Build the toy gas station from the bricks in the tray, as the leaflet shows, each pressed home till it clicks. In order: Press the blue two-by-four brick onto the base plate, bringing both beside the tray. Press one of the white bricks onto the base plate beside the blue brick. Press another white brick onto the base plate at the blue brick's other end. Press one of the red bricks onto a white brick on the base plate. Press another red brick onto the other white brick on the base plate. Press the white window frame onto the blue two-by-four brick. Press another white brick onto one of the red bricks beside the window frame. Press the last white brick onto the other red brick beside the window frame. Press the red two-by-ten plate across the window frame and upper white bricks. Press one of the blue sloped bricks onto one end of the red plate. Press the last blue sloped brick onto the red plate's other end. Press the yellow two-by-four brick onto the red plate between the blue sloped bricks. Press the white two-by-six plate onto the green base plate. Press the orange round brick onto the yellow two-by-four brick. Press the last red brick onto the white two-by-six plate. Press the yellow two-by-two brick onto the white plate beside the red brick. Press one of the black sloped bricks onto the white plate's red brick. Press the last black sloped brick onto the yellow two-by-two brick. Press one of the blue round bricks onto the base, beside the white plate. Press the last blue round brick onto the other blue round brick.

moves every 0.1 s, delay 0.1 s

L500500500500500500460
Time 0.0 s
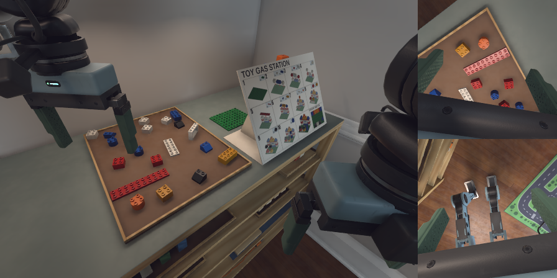C536 R537565278499600500599500487110e612522266 L451548313500600501401500513110e383513283 E507536

L495502502500493500460
L488506506499481500460
L481511510499469501460
L474515514500460501467e486506490
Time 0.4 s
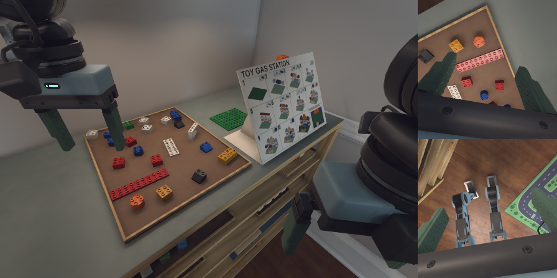C536 R537565278499600500599501487110e612522266 L446551316500600500401500487064e380515282 E507536

L470517516500455500500e484507488
L467517517500454500500e483510488
L466518517501453501500e485510489
L467519517501453501500e487510490
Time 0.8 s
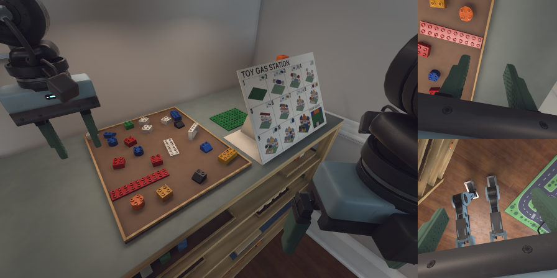C536 R537565278499600500599501487110e612522266 L433559323500600500432500427045e373519277 E507536

L467518518500454501500e488510491
L466518518500454500500e489511492
L466518517501454500500e491509493
L466519517501453501500
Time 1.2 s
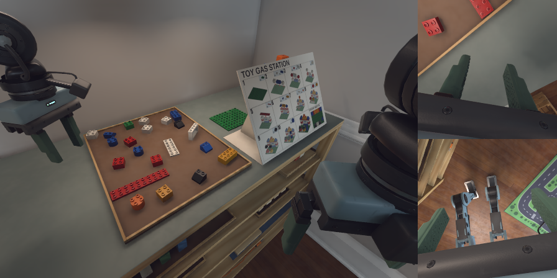C536 R537565278499600500599501487110e612522266 L418567331501600500494500400045e369523273 E507536

L467518517500453501500
L467518518500454501500
L467518518501454501500e497505498
L467518517501454501500
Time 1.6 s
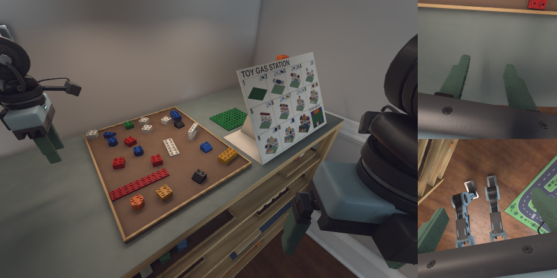C536 R537565278499600500599501487110e612522266 L404574339500600499560499420045e367527272 E507536

L466518517501453501500
L466519517500453501500
L467518518501454500500
L467518518501454501500e503504505
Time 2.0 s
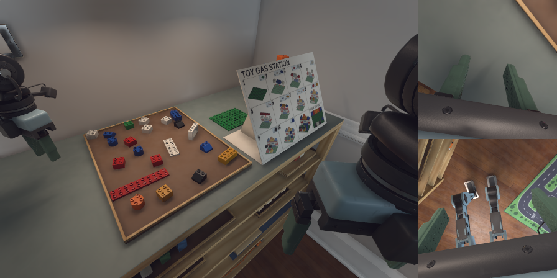C536 R537565278499600500599501487110e612522266 L390582346500600500598499478045e367530273 E507536

L467518517501454501500e505502508
L469516516500454501500e507502509
L474514514500460501500
L480511511501471501500
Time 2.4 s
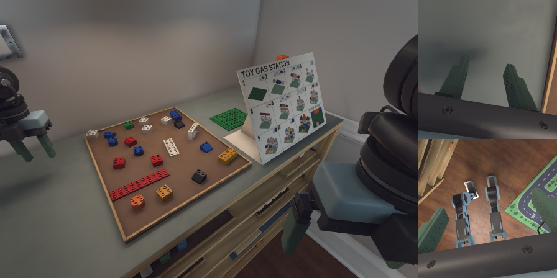C536 R537565278499600500599501487110e612523266 L376590353500600499590500543045e370531277 E507536

L487507507501483501500
hold
L499500501500499500500
hold
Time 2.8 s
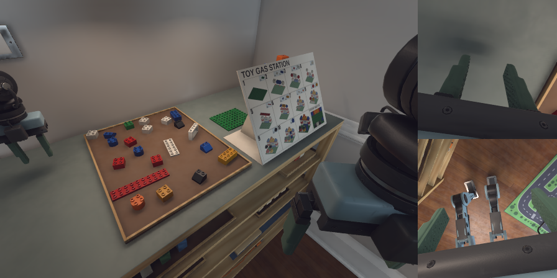C536 R537565278499600500599501487110e612523266 L373592355500600500582500557045e371532279 E507536

hold
hold
B502499500
B507495499
B515489497
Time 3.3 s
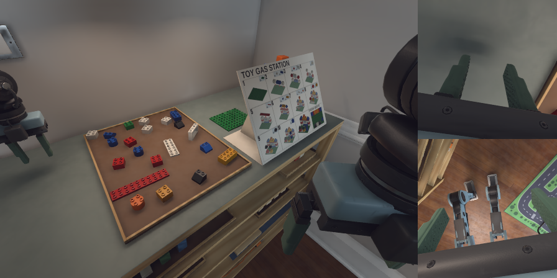C536 R537565278500600500599500487110e613523267 L373592355500600500583500556045e371533279 E507536

B522484495
B529479494
B535475493
B541472493
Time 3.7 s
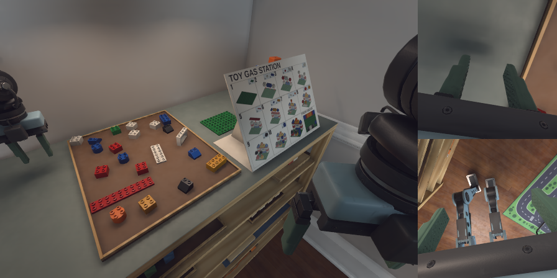C536 R537565278500600500599500487110e613523266 L373592355500600500583500556045e371532279 E507536

B545469492
B548466491
B550464490
B552462490
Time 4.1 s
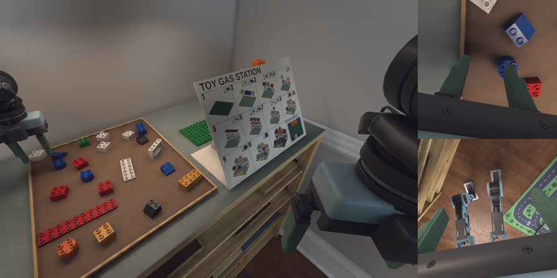C536 R537565278499600500599500487110e612523266 L373592355500600500583500556045e371532279 E507536

B552462490
B551463490
B550465490
B547467491
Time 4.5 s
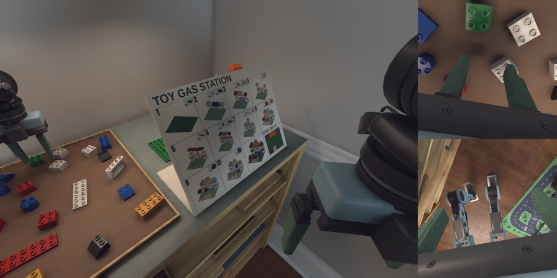C536 R537565278499600500599501487110e612523266 L373592355500600499583500556045e370532279 E507536

B543469492
B538472493
B533477493
B526481494
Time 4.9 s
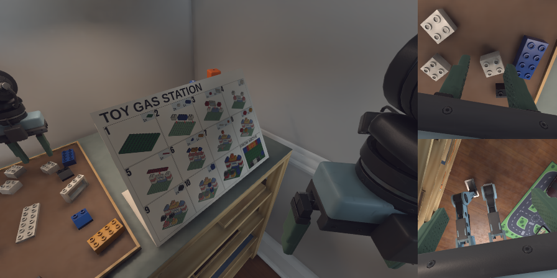C537 R537565278499600499599501487110e612523266 L373591355500600499583501556045e370532278 E507536

B520486496
B513491498
hold
hold
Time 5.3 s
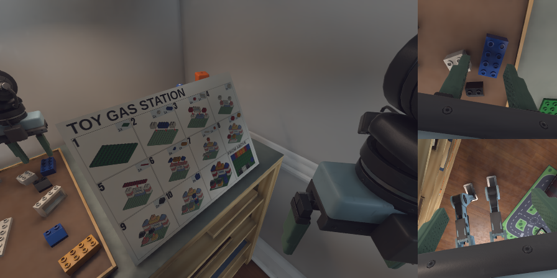C537 R537565278499600499599501487110e612522266 L373592355500600499583501556045e370532278 E507536

hold
hold
hold
hold
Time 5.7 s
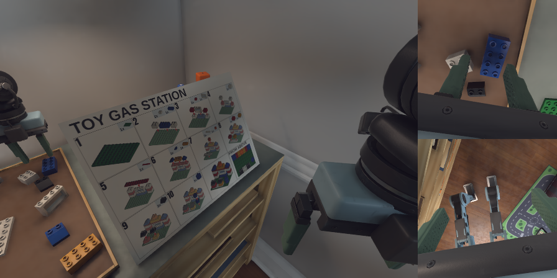C536 R537565278499600500599501487110e612523266 L373592355500600500583500556045e371532279 E507536

hold
hold
L506504502
L511509503
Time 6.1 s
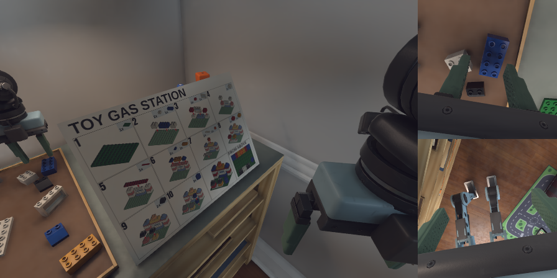C536 R537565278499600500599501487110e612523266 L374592356500600500583500556045e371533279 E507536

L509512502
L503512500
L500514500
L500516500
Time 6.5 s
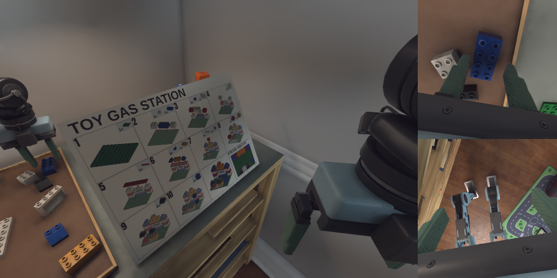C536 R537565278499600500599501487110e612523266 L376598356500600500583500556045e371534280 E507536

L500512500
L500505500501500500500
hold
hold
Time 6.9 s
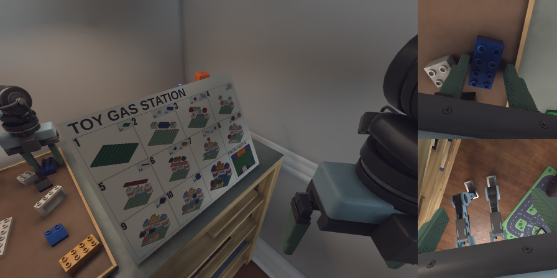C536 R537565278499600500599501487110e612523266 L376601356500600500583500556045e371536280 E507536

hold
L500500500500500500460
L500500500500500500460
L500501500500500500460
hold
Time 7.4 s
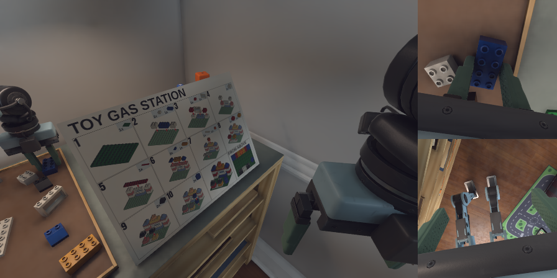C536 R537565278499600500599501487110e612523266 L376601356500600500583500556030e371536280 E507536

hold
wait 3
L502490501
L507481502500501500500
L523482506500509500500
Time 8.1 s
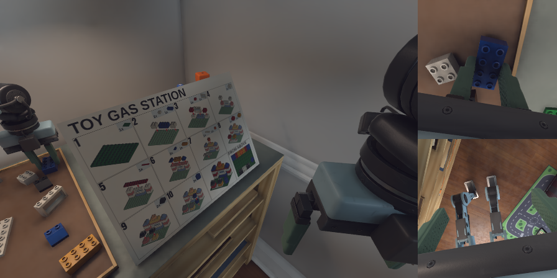C536 R537565278499600500599500487110e612523266 L377597356500600500583500556030e371534280 E507536

L539489510499519500500
L548495513499528500500
L551498514500534500500e522495520
L552500513500537500500e524496520
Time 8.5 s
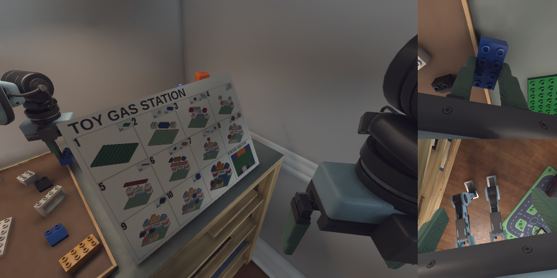C536 R537565278499600500599500487110e612523266 L396594361500600500598500520030e379532287 E507536

L552499513500537499500e526497520
L552500514500537499500
L550500514500537499500
L545501511500537500500
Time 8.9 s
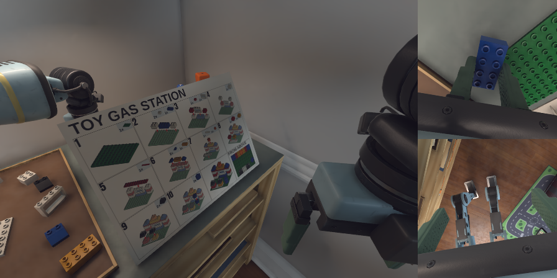C536 R537565278499600500599500487110e612523266 L419594367500600500594500465030e391532296 E507536

L537502509500536500500
L524505506500529500500
L512507504500520499500
L505505502500510499500
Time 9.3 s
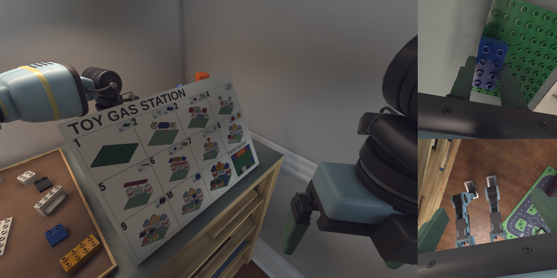C536 R537565278499600500599501487110e612523266 L430596370500600500570500429030e399534300 E507536

hold
hold
hold
E508500
E531499
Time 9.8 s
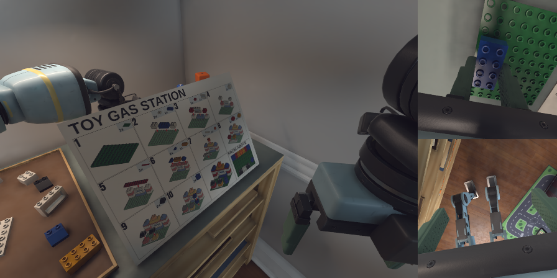C536 R537565278499600500599501487110e612523266 L431596370500600500568500427030e399534300 E507536

E564497
E597496
E620495
E626495
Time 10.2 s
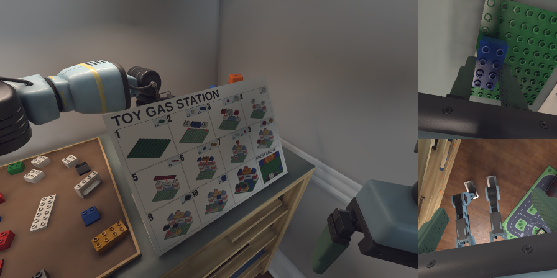C536 R549565265499600500592501460110e618523233 L472596383500600500546500411030e422535324 E523536

E614496
E587497
hold
hold
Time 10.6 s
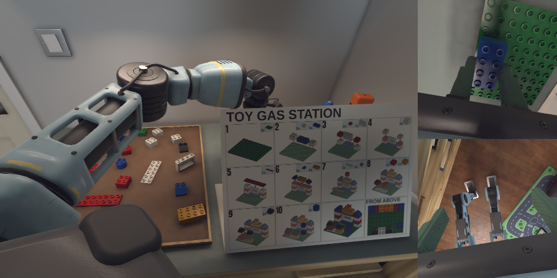C535 R559566237499600500564501423110e606523178 L543597377500600500501500400030e473535348 E550535

hold
hold
hold
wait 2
L498502502
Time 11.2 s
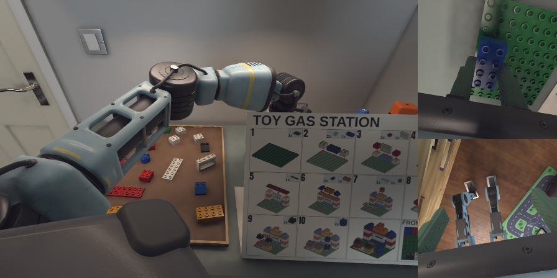C535 R559566234499600500560501420110e603523173 L550597375500600500496500400030e478535349 E553534

L496504503
L496506502
L498507501
L500506500
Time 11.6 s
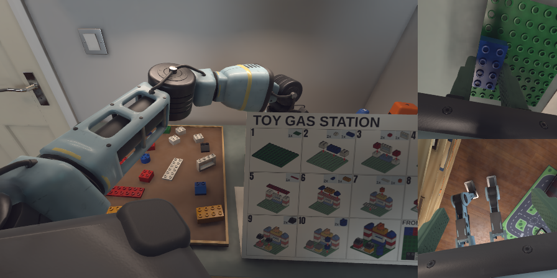C535 R559566234499600500560501420110e603523172 L549599376500600500496500400030e478536349 E553534

L500505500
L500503500
L500503500
L501502500
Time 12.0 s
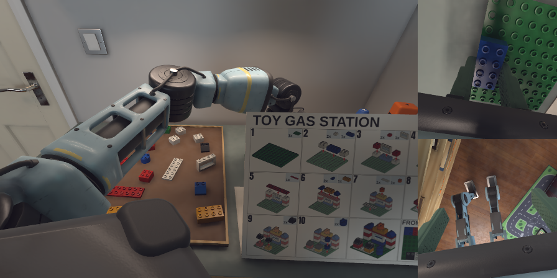C535 R559566234499600500560501420110e603523173 L549601376500600500496500400030e478537349 E553534

L502502500
L500503499
L498504498
L497505500
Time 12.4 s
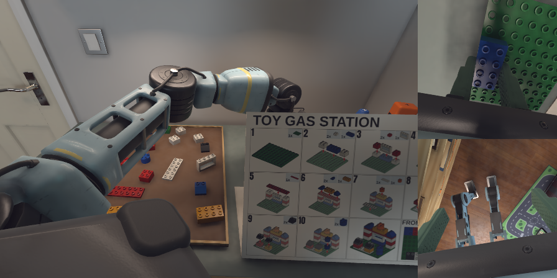C535 R559566234499600500560501420110e603523173 L549601376501600500496500400030e477537349 E553534

L498507503
L499513502
L500518501
L500512500
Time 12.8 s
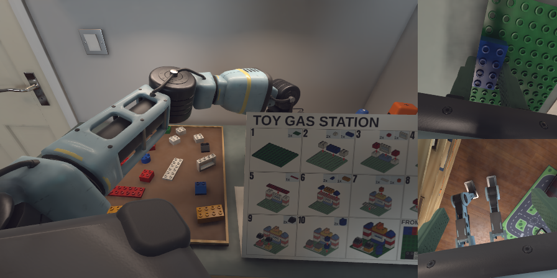C535 R559566235499600500560501420110e604523173 L550602376501600500496500400030e478538350 E553534

L499505500
L499503500
hold
hold
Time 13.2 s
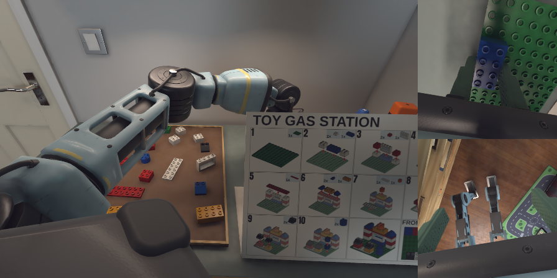C535 R559566234499600500560501420110e603523173 L549601376501600500496500400030e477537350 E553534

L499490500500500501500
Re500500500 L496476500500501501500e496485499
L484465500500504500500
L468465500500509500500
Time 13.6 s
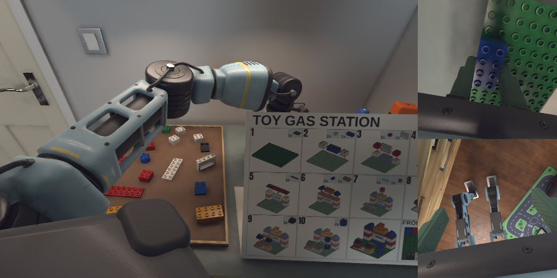C535 R559566234499600500560501420110e603523172 L546593376500600500493500400030e473532350 E553534

L453475501500513500500
L443486500499516501500
L438494500499517501500
L438497500499517500500
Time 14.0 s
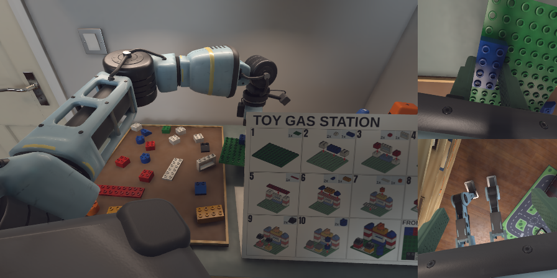C535 R559566234499600500560501420110e603523172 L523585376500600501471501404030e449530354 E553534

L438498499499517500500
L438497499499518501500e443511493
L437497500499518501500e445513489
L438498500499517501500
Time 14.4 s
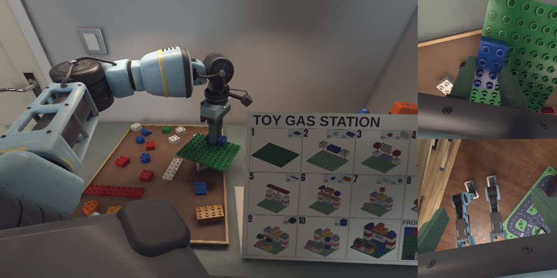C535 R559566234499600500560501420110e603523172 L497584376500600501447501415030e424535351 E553534

L438498500499517500500
L438498500499518500500
L437498500499518501500
L438497500500517501500
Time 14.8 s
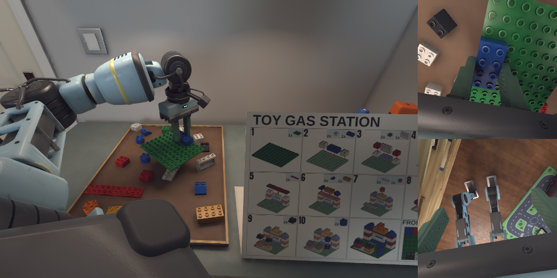C535 R559566234499600500560501420110e603523172 L470583376501600500427501431030e403546342 E553534

L438497500500517501500e462519472
L437498500499518501500e464511470
L437498500499518501500e466503468
Re500500499 L437498500499517500500e468495465
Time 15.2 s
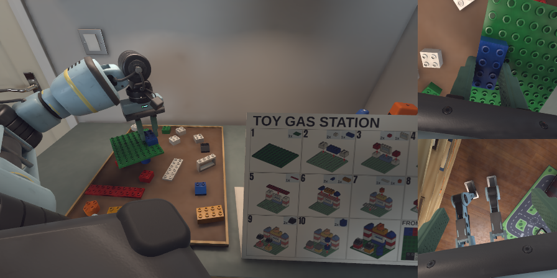C535 R559566234499600500560501420110e603523172 L443582376500600500412500453030e387552329 E553534

L437497501500517500500e470486463
L437499500500517501500e474478464
L440505500500517500500e477473463
L444513500500517500500e483479468
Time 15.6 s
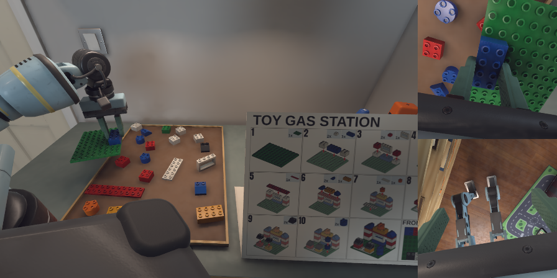C535 R559566234499600500560501420110e603523172 L416583377500600500403500477030e375543313 E553534

L459523500501517500500e489494478
L476532500500517501500e493504486
L489529500500514501500
L496521500500509500500
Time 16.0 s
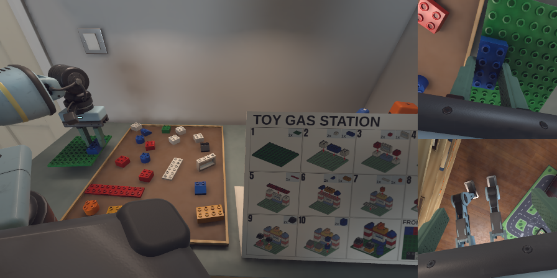C535 R559565234499600500560501420110e603523172 L404594377500600500400500501030e372542307 E553534

L499511500500505500500
hold
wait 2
L501501500
L501503500
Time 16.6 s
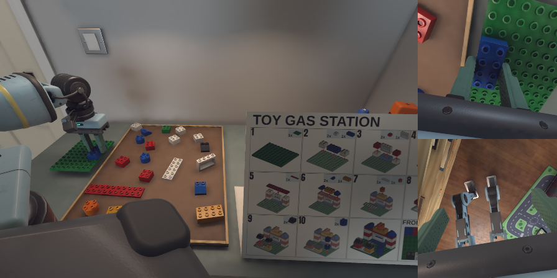C535 R559566234499600500560501420110e603523172 L404597377500600500400500505030e372543307 E553534

L501505500
L501505500
L500506500
L500506500
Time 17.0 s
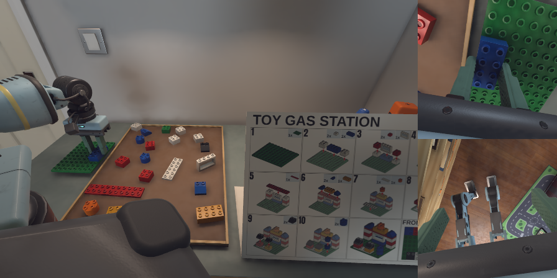C535 R559566234499600500560501420110e603523172 L404599377500600500400500505030e372543307 E553534

L500505500
L500505500
L500506500
L500499500
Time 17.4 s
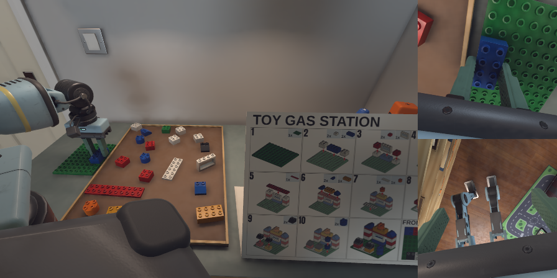C535 R559566234499600500560501420110e603523172 L404601377500600501400500505030e372543307 E553534

L500499499
L500500500
hold
hold
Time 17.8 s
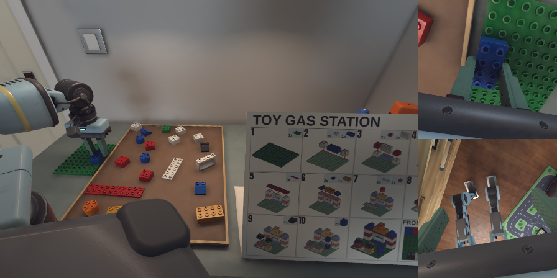C535 R559566234499600500560501420110e603523172 L404601377500600500400500505030e372543307 E553534

hold
L500500500500500500510
hold
hold
L499500500
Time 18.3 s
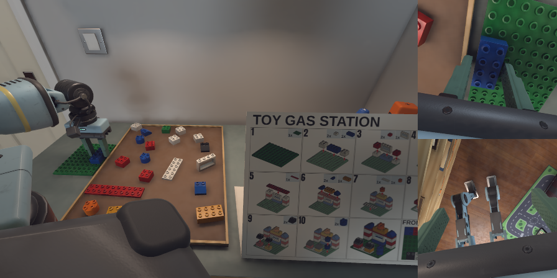C535 R559566234499600500560501420110e603523172 L404601377500600500400500505040e372543307 E553534

L499499500500499500500
L500489500500492500500
L503477501500484500505
L515470504500476501500e504496508
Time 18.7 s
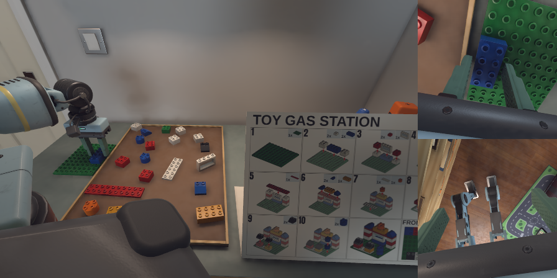C535 R559566234499600500560501420110e603523172 L404598377500600500400500497040e372541307 E553534

L529471508500470501500e510499520
L543481513500468500500
L551493516500467500500
L555500516500467500500
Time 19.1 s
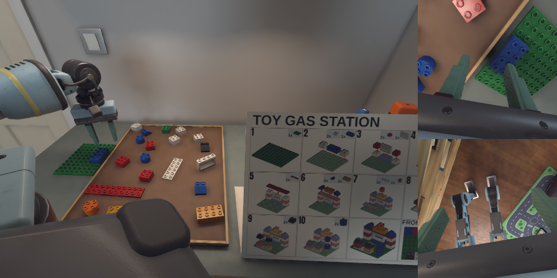C535 R559566234499600500560501420110e603523172 L418588381500600500411500454045e379541318 E553534

L555503516501467500500
L555504516501466500500
L555504517500466500500
L555504517500467500500
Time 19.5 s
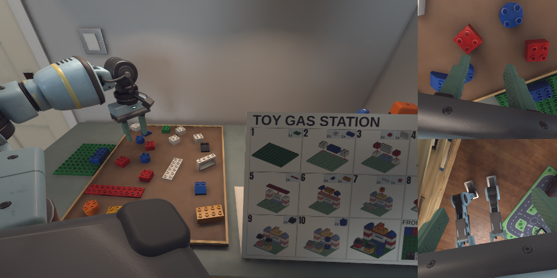C535 R559566234499600500560500420110e603523172 L442589388500600500444500417045e392543334 E553534

L555504516501467500500
L555504516501467500500
L555504516501467500500
L553504516501467500500e547507524
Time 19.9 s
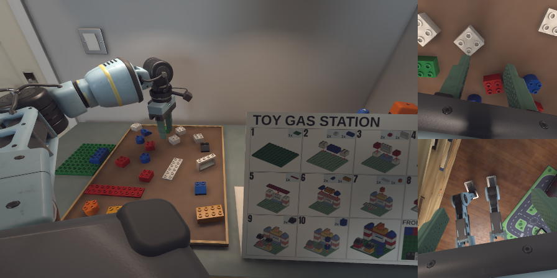C535 R559566234499600500560500420110e603523172 L466591395500600500490500401045e411548347 E553534

L550503515501468500500
L541502512501474500500
L531502509501481500500
L517501506501490500500
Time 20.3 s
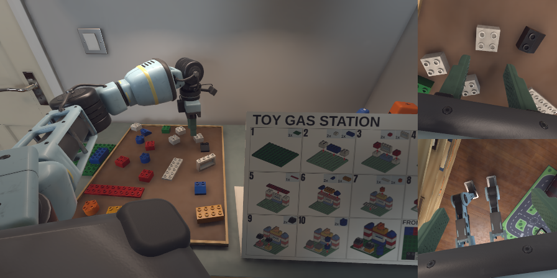C535 R559566234499600500560500420110e603523172 L486592400500600500532500405045e428549353 E553534

hold
L500500500
hold
L500501500
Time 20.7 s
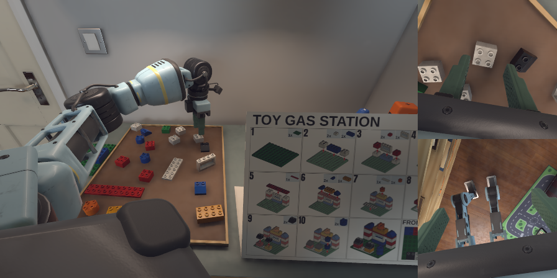C535 R559566234499600500560501420110e603523172 L489592401500600500537500407045e430549353 E553534

L498509501
L495518501
L495521501
L498520501
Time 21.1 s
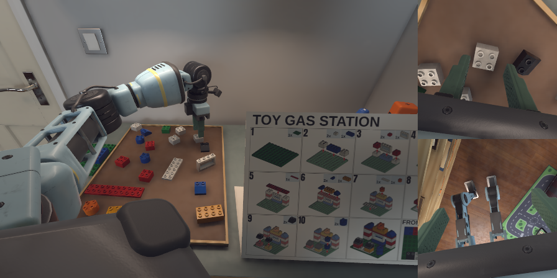C535 R559566234499600500560501420110e603523172 L488597402500600500537500407045e428551353 E553534

L500513500
L500506500
L500501500
hold
